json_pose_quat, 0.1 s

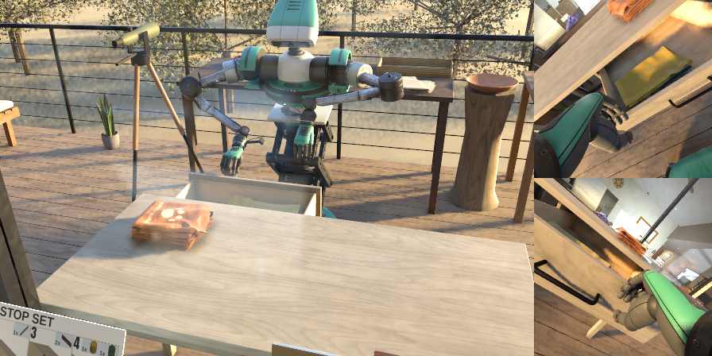R 403 -199 745, 45 -1 -89, 89 -1 45, 22, tips 15 28 124, 21 65 125, 4 65 125, -13 65 121, -28 68 109. L 406 103 865, -15 -5 -99, -99 0 15, 21, tips 15 -29 124, 21 -65 125, 4 -65 125, -12 -66 122, -27 -67 110. Base. Camera 2274 564 1733, -85 -28 -45, -29 96 -4
{"right": {"position": [0.403, -0.199, 0.745], "rotation": [0.166, 0.693, 0.682, 0.163], "gripper": 0.022, "thumb": [0.015, 0.028, 0.124], "index": [0.021, 0.065, 0.125], "middle": [0.004, 0.065, 0.125], "ring": [-0.013, 0.065, 0.121], "little": [-0.028, 0.068, 0.109]}, "left": {"position": [0.406, 0.103, 0.865], "rotation": [0.071, 0.706, -0.704, -0.039], "gripper": 0.021, "thumb": [0.015, -0.029, 0.124], "index": [0.021, -0.065, 0.125], "middle": [0.004, -0.065, 0.125], "ring": [-0.012, -0.066, 0.122], "little": [-0.027, -0.067, 0.110]}, "base": [0.000, 0.000, 0.000]}

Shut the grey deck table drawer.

{"right": {"position": [0.412, -0.201, 0.730], "rotation": [0.203, 0.680, 0.675, 0.202], "index": [0.021, 0.066, 0.126], "middle": [0.004, 0.065, 0.126], "little": [-0.027, 0.068, 0.109]}, "left": {"thumb": [0.015, -0.028, 0.124], "index": [0.021, -0.066, 0.125], "little": [-0.027, -0.067, 0.109]}}
